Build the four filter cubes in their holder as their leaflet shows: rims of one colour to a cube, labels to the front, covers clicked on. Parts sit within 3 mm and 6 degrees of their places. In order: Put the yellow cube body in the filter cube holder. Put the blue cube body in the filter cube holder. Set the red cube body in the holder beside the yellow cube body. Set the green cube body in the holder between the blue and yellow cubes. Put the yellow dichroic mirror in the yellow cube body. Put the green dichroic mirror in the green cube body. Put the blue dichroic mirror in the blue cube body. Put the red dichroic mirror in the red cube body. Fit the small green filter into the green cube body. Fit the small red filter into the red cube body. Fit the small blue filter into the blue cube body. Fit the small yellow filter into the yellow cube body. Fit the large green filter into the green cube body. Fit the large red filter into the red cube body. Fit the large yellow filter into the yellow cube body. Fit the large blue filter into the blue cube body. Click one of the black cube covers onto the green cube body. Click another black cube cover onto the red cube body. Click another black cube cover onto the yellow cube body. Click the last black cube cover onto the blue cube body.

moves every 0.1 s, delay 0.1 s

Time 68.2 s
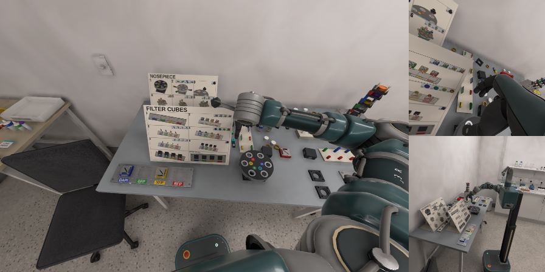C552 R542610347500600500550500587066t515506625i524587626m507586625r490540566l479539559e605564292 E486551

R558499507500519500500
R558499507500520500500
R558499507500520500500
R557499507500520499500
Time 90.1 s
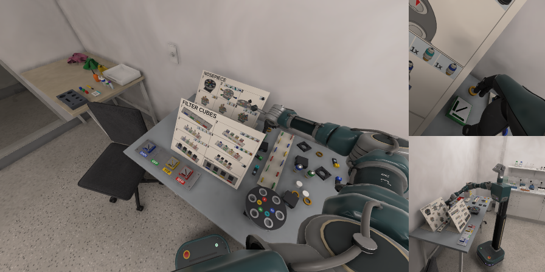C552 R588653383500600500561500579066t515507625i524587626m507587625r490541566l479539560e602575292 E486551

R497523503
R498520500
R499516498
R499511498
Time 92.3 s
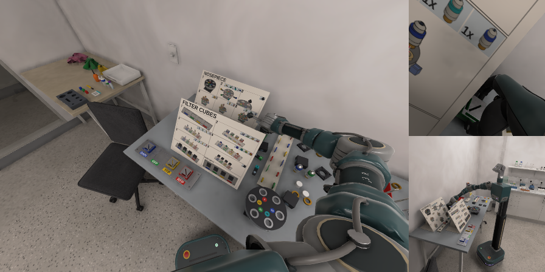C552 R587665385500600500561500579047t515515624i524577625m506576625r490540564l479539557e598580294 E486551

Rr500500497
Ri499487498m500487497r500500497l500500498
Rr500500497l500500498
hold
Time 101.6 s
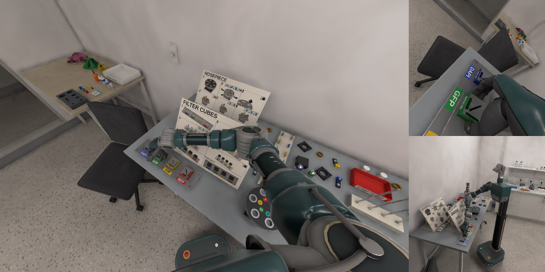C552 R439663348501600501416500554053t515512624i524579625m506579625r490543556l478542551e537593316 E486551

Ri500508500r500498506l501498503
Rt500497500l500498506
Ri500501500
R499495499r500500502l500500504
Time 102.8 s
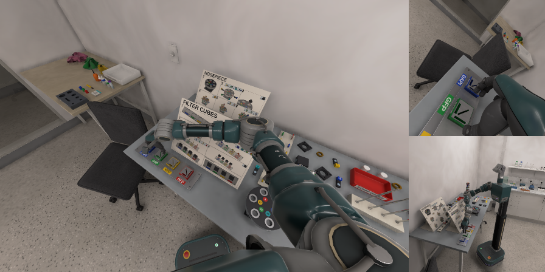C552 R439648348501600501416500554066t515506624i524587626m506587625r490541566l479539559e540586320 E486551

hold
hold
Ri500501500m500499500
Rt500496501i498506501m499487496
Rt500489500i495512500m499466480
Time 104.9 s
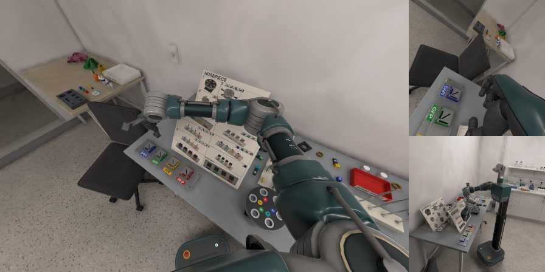C552 R442611348500600501429499570027t516518606i516575607m506543574r490541566l479539559e542568325 E486551

R517444502499509499500t500501500i500501500e509471503
R525448503500509500500i500501500e516474501
R533455503500510500500i500501500e523477499
R544468505500510500500i500499500e532482496
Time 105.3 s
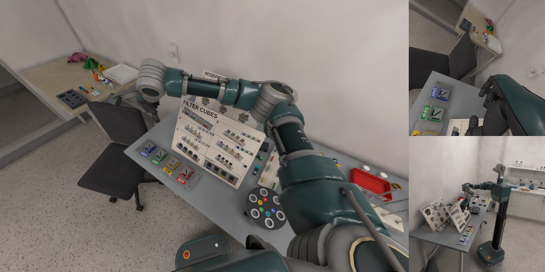C552 R451590349500600500438500578025t516519606i516575607m506543574r490541566l479539559e549557325 E486551

R551482506500510499500
R556492508500509499500
R557497508500509500500
R558500508499509500500
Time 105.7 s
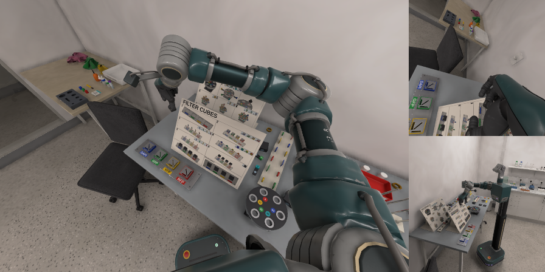C552 R471583353500600501449500586025t516519606i516574607m506543574r490541566l479539559e566555321 E486551

R558500507499510499500
R558500507500510499500e545499477
R557500507500509499500
R558500508500509500500
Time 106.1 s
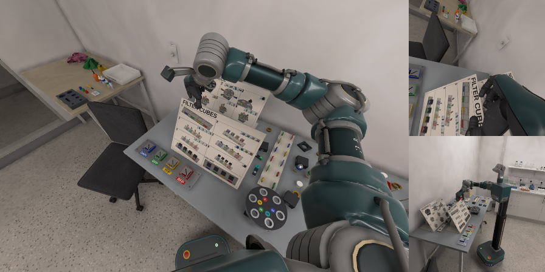C552 R495583356500600500461500592025t516519606i516574607m506543574r490541566l479539559e584555312 E486551

R557499508500509500500
R558499507500510500500
R557499507500510499500
R558500507500510499500e532496467
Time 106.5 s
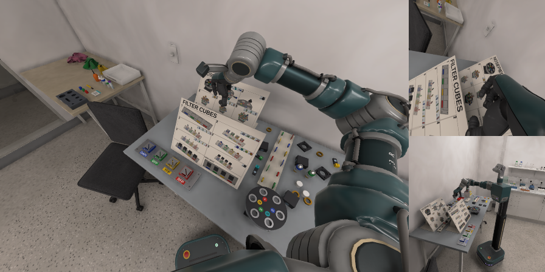C552 R518583359500600500474500596025t516519606i516574607m506543574r490541566l479539559e598556300 E486551

R558500508500509499500
R558499507500510500500
R558499507500510500500
R557499507500510500500
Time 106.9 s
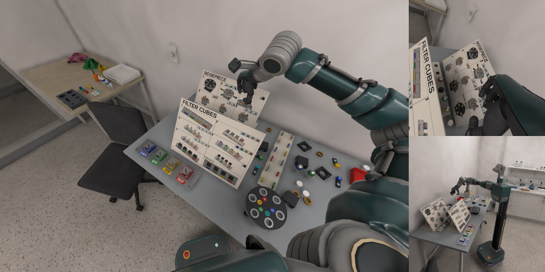C552 R541583363500600500487500599025t516519606i516574607m506543574r490541566l479539559e608555288 E486551

R557500507500509500500
R557500507500509499500
R558499507500510499500
R558499507500510499500
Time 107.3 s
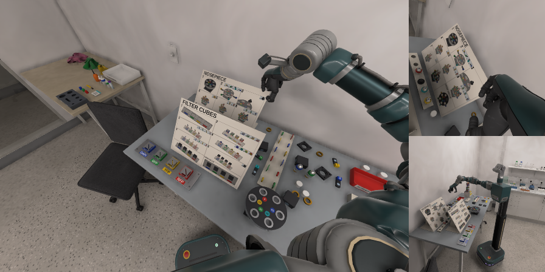C552 R564583367500600500500500600025t516519606i516574607m506543574r490541566l479539559e614554278 E486551

R558500507501510500500
R557502507501509500500
R555508506500509500500
R548522505500510499500
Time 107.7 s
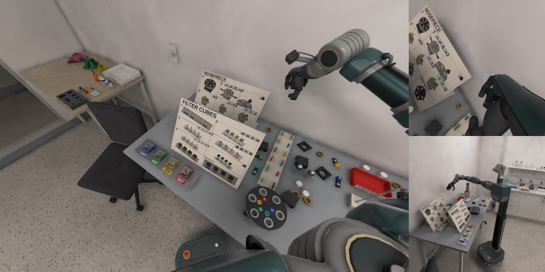C552 R588584370500600500513500599025t516519606i516574607m506543574r490541566l479539559e616554271 E486551

R540536505500510499500
R530548503501510499500
R522553502501509500500
R515556500501509500500
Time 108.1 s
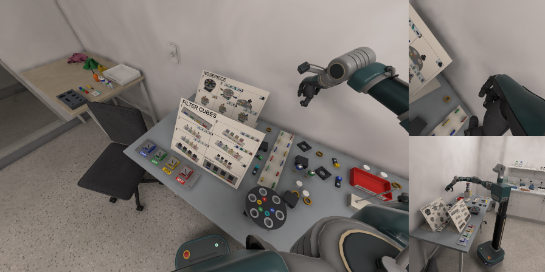C552 R603599372500600500526500596025t516519606i516574607m506543574r490541566l479539559e617554268 E486551

R511556500500510499500
R508558500500510499500
R505558500501510500500
R505558499501509500500e495509514
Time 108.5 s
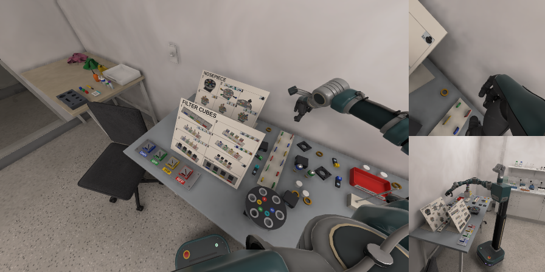C552 R608622373500600499539501592025t516519606i516574607m506543574r490541566l479539559e616558271 E486551

R503557498501509500500
R502555499501509499500
R500553498500509499500
R499543499500507500500
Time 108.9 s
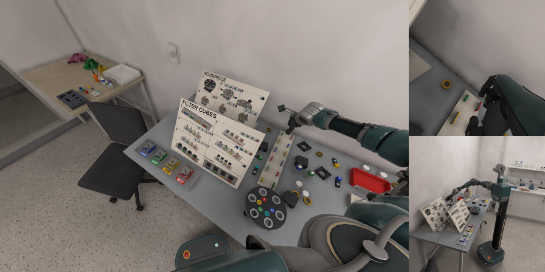C552 R609645373500600500550500586025t516519606i516574607m506543574r490541566l479539559e612563278 E486551

R499531498500505500500
R499515498501503500500
R499504498
hold
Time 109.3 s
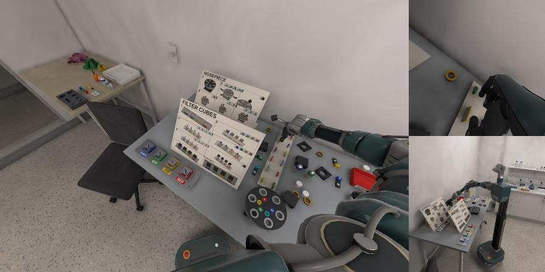C552 R609656373499600500556500583025t516519606i516574607m506543574r490541566l479539559e611567281 E486551

hold
hold
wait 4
R497500497
R496502494
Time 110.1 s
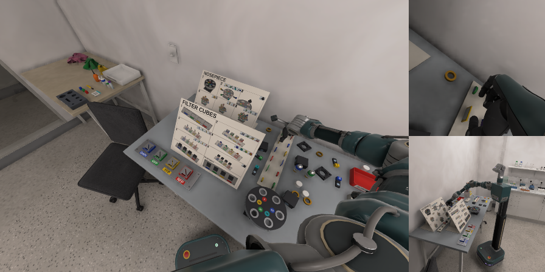C552 R609656373500600500556500583025t516519606i516574607m506543574r490541566l479539559e611567281 E486551

R496506493
R497509494
R497513496500499501500
R498514498
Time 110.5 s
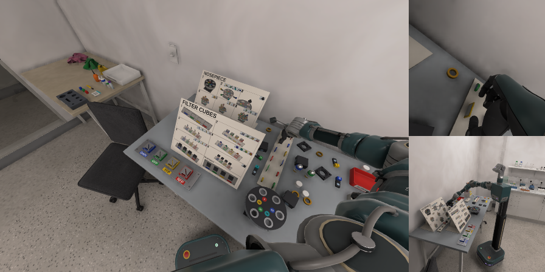C552 R608660371499600500556500583025t516519606i516574607m506543574r490541566l479539559e610568281 E486551

R499512499500500500500
R498508499
R499504498
hold
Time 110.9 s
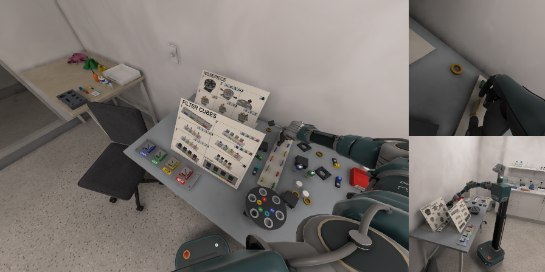C552 R608664371499600500556501583025t516519606i516574607m506543574r490541566l479539559e609570282 E486551

hold
hold
Rt501504500i501495500
hold
Rt501504500i501495500
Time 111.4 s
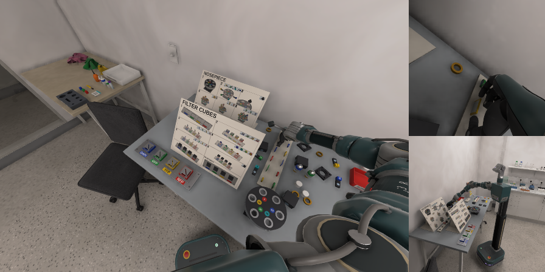C552 R608664371499600500556500583022t516521606i517572608m506543574r490541566l479539559e609570282 E486551

Ri500495500
Rt500502500i500495500
Rt500499500i500499500
Rt500501499i501498499m500500499r500500499l500500499
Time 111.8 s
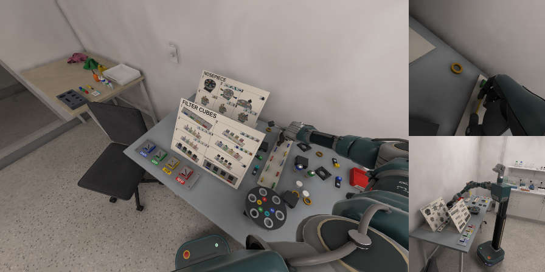C552 R608664371499600500556500583017t517523607i517567608m506543574r490541566l479539559e609570282 E486551

Rt500504498i501496498m500500497r500500497l500500497
Rt500506498i501495498
Rt500504499m500500497r500500497l501500497
Rt501505499i501493498m500500497r500500497
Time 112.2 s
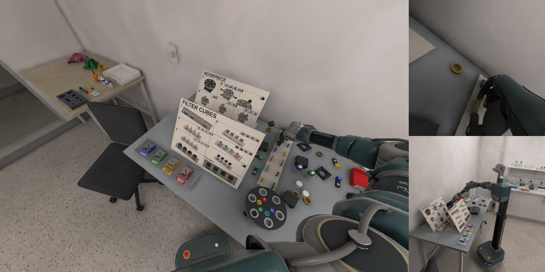C552 R608664371499600500556500583016t517525606i518567607m506543571r490541563l479539557e609570282 E486551

Rm500500497l501501498
Rt500505498m500500497r500500497l500500498
hold
Rm500500497r500501497l500500498
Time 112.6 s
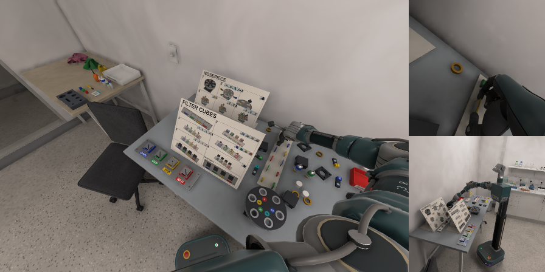C552 R608664371499600500556500583016t518525606i518568608m506543568r490540559l479540554e609570282 E486551

R499498499
R499490499m500500497l500501498
R499480499m500501498r499501499
R500466499500499500500
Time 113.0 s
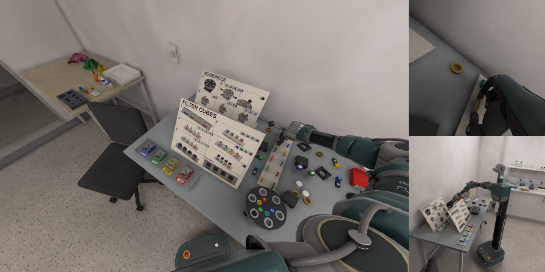C552 R608662371499600500556500583016t517525606i518568608m506544564r490541557l479540552e610568281 E486551

R499456499500497500500
R498447499501496500500m500501499r500501499l500501499
R497443499501495499500
R496441499501495499500
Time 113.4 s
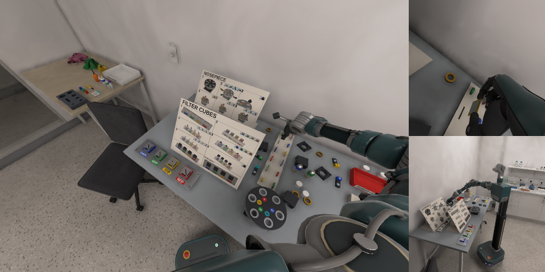C552 R608644371499600501552499585016t517525606i518568608m506545563r490542556l478541551e614561275 E486551

R495440500501495499500
R493440500501495500500
R491441500501495500500
R489442500501495500500
